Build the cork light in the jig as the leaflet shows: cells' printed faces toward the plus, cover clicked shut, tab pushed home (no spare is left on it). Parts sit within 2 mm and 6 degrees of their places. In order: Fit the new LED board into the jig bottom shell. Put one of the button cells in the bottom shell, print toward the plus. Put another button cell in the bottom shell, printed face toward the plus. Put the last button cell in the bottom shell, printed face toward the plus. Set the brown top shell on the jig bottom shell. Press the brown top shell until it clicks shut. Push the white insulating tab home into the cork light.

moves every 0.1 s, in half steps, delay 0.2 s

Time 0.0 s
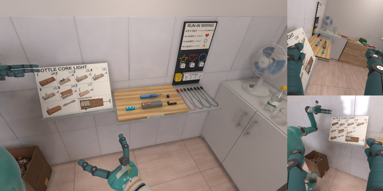C538 R475624326433508574575503567126t500425646i512574647m488574647e485685261 L374599408598507518519471406126t500575645i512426647m488426647e280657421

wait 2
B501498501
B501496503
B502494505
B503492506
B503489508
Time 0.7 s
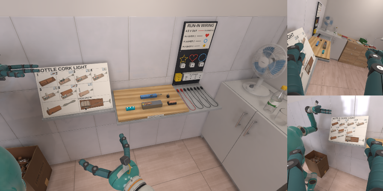C538 R476624326433508574574503567126t500425646i512574647m488574647e486685262 L375599408598507519520471406126t500575645i512426647m488426647e281657420

B504487509
B505486510
B505485512
B506483514
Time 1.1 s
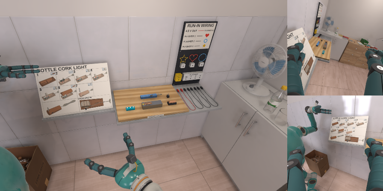C538 R481624327431508572572503569126t500425646i512574647m488574647e493685263 L377599406597507521522471407126t500575645i512426647m488426647e283657416

B506480515
B507478516
B508477517
B508476518
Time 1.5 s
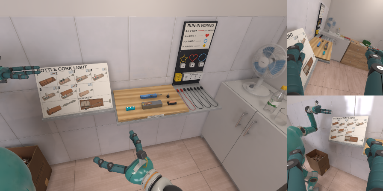C538 R487624330428508569569503572126t500425646i512574647m488574647e502685266 L381599404596507526527471408126t500575645i512426647m488426647e286657409

B509474519
B509472521
B510470522
B511469523
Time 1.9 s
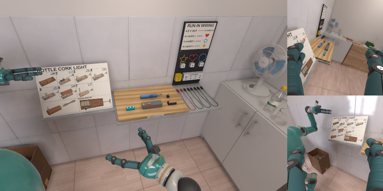C538 R496624334424508565565503576126t500425646i512574647m488574647e515685271 L385599401595507531532471410126t500575645i512426647m488426647e291657401

B511468524
B511467525
B512466526
B512465526
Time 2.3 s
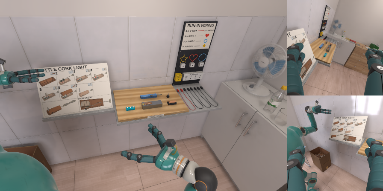C538 R507624339420508559559503581126t500425646i512574647m488574647e530685277 L392599398592507538538471412126t500575645i512426647m488426647e297657391

B512464527
B513463528
B513462529
B513461529
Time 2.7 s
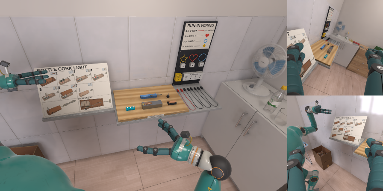C538 R519624346415508552552503585126t500425646i512574647m488574647e547685286 L399599396589507545545471416126t500575645i512426647m488426647e305657381

B514461529
B514461530
B514460530
B514459531
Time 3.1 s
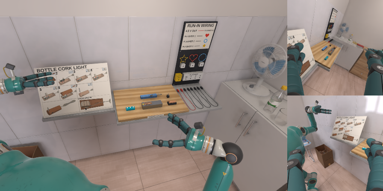C538 R531624354411508544545503589126t500425646i512574647m488574647e564685298 L407599393584507553553471420126t500575645i512426647m488426647e315657371

B514459531
B514459531
B514460530
B514460530
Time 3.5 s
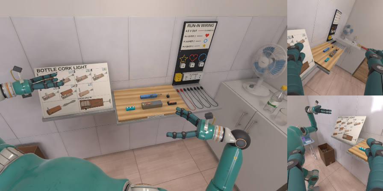C538 R543624364407508536536503593126t500425646i512574647m488574647e581685311 L416599392579507561560471425126t500575645i512426647m488426647e326657360

B514460530
B514460530
B514460530
B514461530
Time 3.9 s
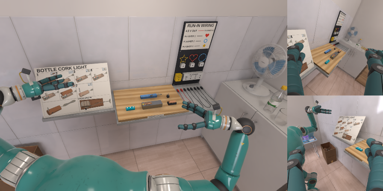C538 R554624375404508527528503596126t500425646i512574647m488574647e597685326 L425599391573507568566471431126t500575645i512426647m488426647e338657352

B513461529
B513462528
B513463527
B512464527
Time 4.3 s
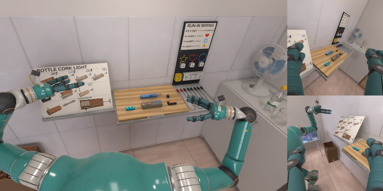C538 R563624387402508519519503598126t500425646i512574647m488574647e610685341 L433599391567507574572471437126t500575645i512426647m488426647e351657344

B512465527
B512466526
B511467525
B511469524
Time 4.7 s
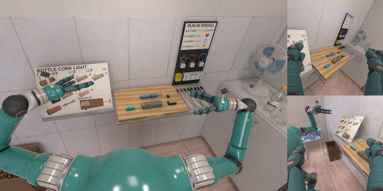C538 R571624398401508511511503599126t500425646i512574647m488574647e621685356 L441599392561507579577471443126t500575645i512426647m488426647e362657338

B510470523
B510471521
B509472520
B509474520
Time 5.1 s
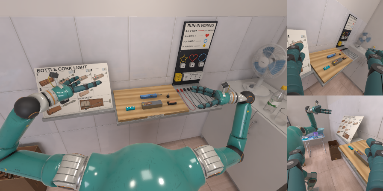C538 R576624408400508504504503600126t500425646i512574647m488574647e630685370 L447599393555507583581471449126t500575645i512426647m488426647e373657334

B508476519
B508477517
B507479516
B506480515
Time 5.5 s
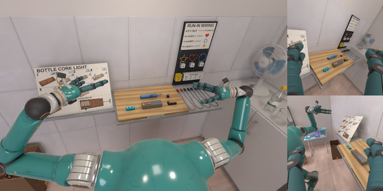C538 R581624417400508498498503600126t500425646i512574647m488574647e636685382 L453599394550507586584471453126t500575645i512426647m488426647e381657331

B506482513
B505484511
B505487510
B504488509
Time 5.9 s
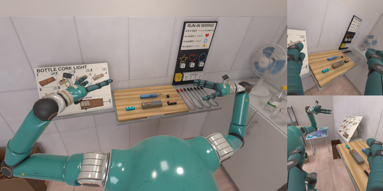C538 R584624423400508494494503600126t500425646i512574647m488574647e640685390 L457599395547507588585471457126t500575645i512426647m488426647e388657330

B503490508
B502492506
B502494504
B501496503
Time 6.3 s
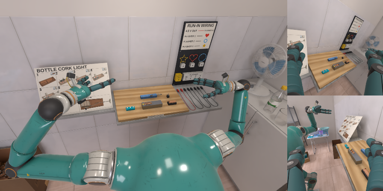C538 R585624426401507492492503600126t500425646i512574647m488574647e642685395 L459599396545507589586471459126t500575645i512426647m488426647e392657328

hold
hold
hold
hold
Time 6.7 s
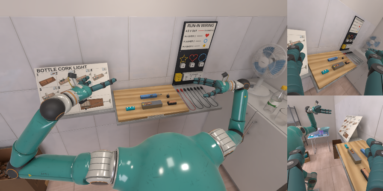C538 R585624427401508491492503600126t500425646i512574647m488574647e643685396 L459599396544507589587471459126t500575645i512426647m488426647e392657328

hold
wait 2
R500498500 L500498500
R500490500e496492503 L501490498e500490500
R501476498e493480505 L501476498e502478501
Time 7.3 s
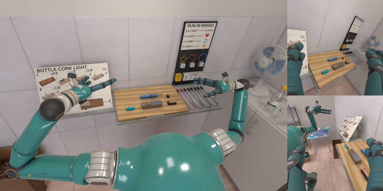C538 R585624427401508491492503600126t500425646i512574647m488574647e643685396 L459599396544507589587471459126t500575645i512426647m488426647e392657328

R501462498502500501500e490466506 L501462498502500501500e502466501
R501452498e492456507 L499452497e501454498
R499446497e495450509 L499446497e499446497
R499450497e497452505 L501450498e502450496
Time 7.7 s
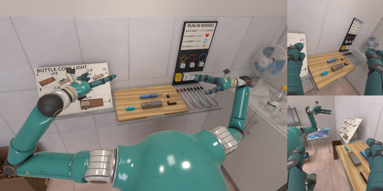C538 R585616427401507491492502600126t500425646i512574647m488574647e641678397 L459591395544506589587472459126t500575645i512426647m488426647e393649328

R500456500e496456500 L501456498e502458496
R500456500e494454499 L501454498e503458495
R500456500502500501500e495454497 L501456498502500501500e504458493
R501454498e495454497 L501454498e504458493
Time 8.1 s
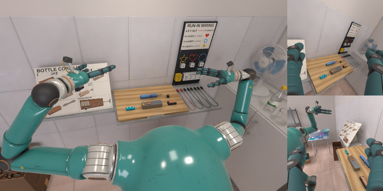C538 R585605426401507491492502600126t500425646i512574647m488574647e640668398 L459581395544506589587472459126t500575645i512426647m488426647e393639327

R501458498e494456495 L501458498e504460493
R501460498e494454495 L500460500e505460491
R500460500e495454493 L500460500e506462489
R499462502e494454490 L499462502e506460488
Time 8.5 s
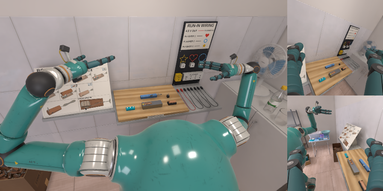C538 R585596426401507491491501600126t500425646i512574647m488574647e639658397 L460571394544506589587473459126t500575645i512426647m488426647e394629326

R498468504498500499500e494458486 L500470504498500499500e508466484
R500484504e494468481 L499486506e510480485
R499500506496500498500e496486487 L498500508498500499500
hold
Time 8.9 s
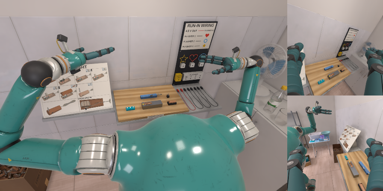C538 R585589427401507491491502600126t500425646i512574647m488574647e638649394 L459565395545506589587472459126t500575645i512426647m488426647e395623323

R499502502
hold
L499496497
hold
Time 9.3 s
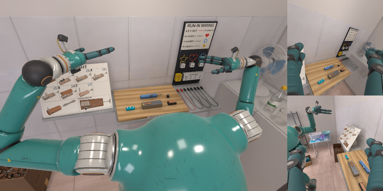C538 R585590427401508491491504600126t500425646i512574647m488574647e638649394 L459566396545506589586471459126t500575645i512426647m488426647e396623322

hold
hold
hold
hold
hold
R500500500
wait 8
R494504503495502497500t500504500i500496500m500496500
R486508506489504494500t500505500i500495500m500495500
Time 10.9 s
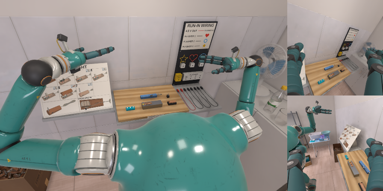C538 R585590427401508491491504600126t500425646i512574647m488574647e638649394 L459565396545506589587471459126t500575645i512426647m488426647e396623322

R477514510482506491500
R470518514475506487500t500504500i500496500m500496500
R466522518470508484500t500504500i500496500m500496500
R460524520465510484500i500496500m500496500
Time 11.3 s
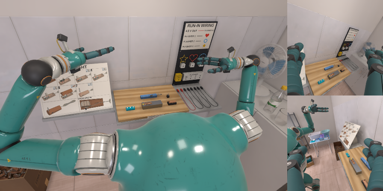C538 R580593429401513493496517598120t500431646i512568647m488568647e639648393 L459565396545506589587471459126t500575645i512426647m488426647e396623322

R455528522462510482500t500503500i500496500m500496500
R454528524461510480500t500503500i500496500m500496500
R454528524461512480500i500496500m500496500
R454528524462512482500t500503500i500496500m500496500
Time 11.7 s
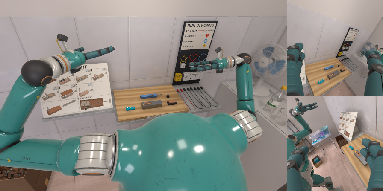C538 R571599434403525495506543590110t500435646i512562647m488562647e641644394 L459565396545506589587471459126t500575645i512426647m488426647e396623322

R454530524463512481500t500503500i500496500m500496500
R455530522463514481500t500503500i500496500m500496500 L500500500498500499500
R455530522463516481500t500503500i500496500m500496500
R456532520464518479500t500503500i500496500m500496500
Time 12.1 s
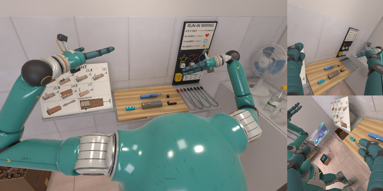C538 R561606439407537495522565573102t500439646i512558647m488558647e642638398 L459565396545507589587471459126t500575645i512426647m488426647e396623322

R456532520464520479500t500503500i500496500m500496500
R456534520465524477500t500503500i500496500m500496500
R459536519466526478500t500503500i500496500m500496500
R458536516467526476500t500504500i500496500m500496500
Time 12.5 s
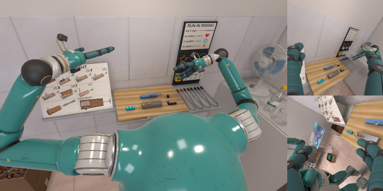C538 R552614443414551496543576549094t500442646i512553647m488553647e640631402 L459565396545507589586471459126t500575645i512426647m488426647e396623322

R458536516467528476500t500504500i500496500m500496500e475478527
R460536517470532475500t500504500i500496500m500496500e472478528
R460538516473534475500t500504500i500496500m500496500e472478528
R463536515474534476500t500504500i500496500m500496500
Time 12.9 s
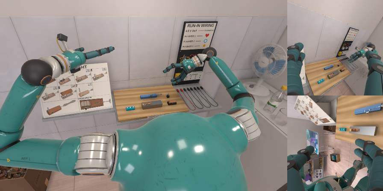C538 R543622447424565499564575519085t500447646i512549647m488549647e635626408 L459565396544507589586471459126t500575645i512426647m488426647e396623322

R466534514476536476500t500504500i500496499m500496499
R468534515478540477500t500504499i500495497m500495497
R468534517480542478500i500495495m500495495
R471534517483542480500t500503499i500495493m500495493
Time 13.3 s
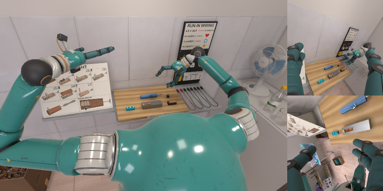C538 R536631450438578505577562486075t500452646i512543646m488543646e628622414 L459565396544507589586471459126t500575645i512426647m488426647e396623322

R475532518488544480500t500503498i500496493m500496493
R477528518490546481500t500504497i500496493m500496493
R482526518494546481500t500506493i500496493m500496493
R484526519498548483500i500495493m500495493
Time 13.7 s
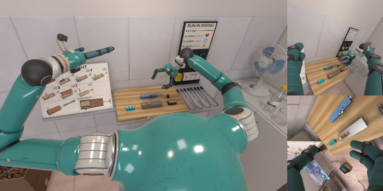C538 R531638455453587514576548455064t500456644i512537637m488537637e619619419 L459565396545507589586471459126t500575645i512426647m488426647e396623322

R485526519498548481500t500505493i500495495m500495495
R485526519498548481500t500504495i500495498m500495498
R485530524498546483500t500504494i500496499m500496499
R485538528496544482500t500503495i500495500m500495500
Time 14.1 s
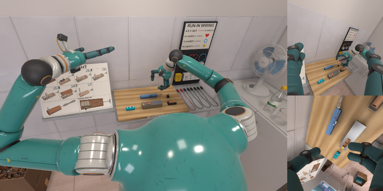C538 R528644459473593526561537430050t500463635i512531631m488531631e610616422 L459565396545507589586471459126t500575645i512426647m488426647e396623322

R486544531491536482500t500504496i500495500m500495500
R485546533486528484500t500504498i500495500m500495500
R487548534481516488500t500504499i500495500m500495500
R490546533480506492500t500503500i500495500m500495500
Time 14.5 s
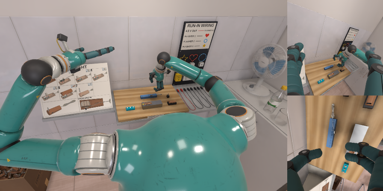C538 R526653466493597524544525414040t500468630i512525631m488525631e596616424 L459565396544507589586471459126t500575645i512426647m488426647e396623322

R494544529480502494500t500506500i500495500m500495500
R494540524484500496500t500506500i500495500m500495500
R495536518486500497500t500506500i500495500m500495500
R496532512490500497500t500505500i500495500m500495500
